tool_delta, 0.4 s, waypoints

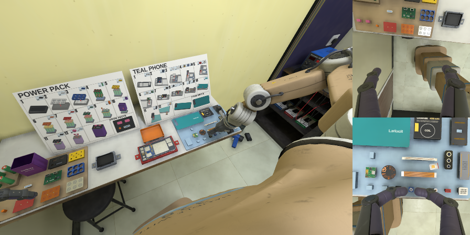R 202 585 397, -13 94 31, 92 0 38, 12, tips 0 -15 130, 0 14 131. L -423 383 35, 0 100 0, 86 0 51, 126, tips 0 75 146, 0 -74 147. Base. Head -30 50. Camera 618, 0 77 64, 100 0 0

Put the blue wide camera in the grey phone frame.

R493500516500500500501t500500500i500499500 L500500500500500500500 B500500500
